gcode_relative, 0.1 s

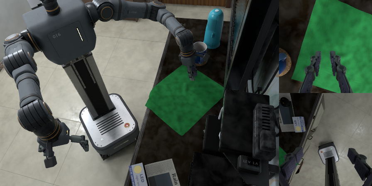R 672 -182 314, 6 0 -100, -36 -93 -2, 106. L 490 471 60, 25 9 -96, 55 -84 6, 24. Camera 1074 -39 1029, -54 19 -82, 49 86 -13

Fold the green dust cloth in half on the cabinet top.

T2 G91 G1 X20.5 Y-8.4 Z-1.5 A-1.3 B-0.9 C5.2 S23.7
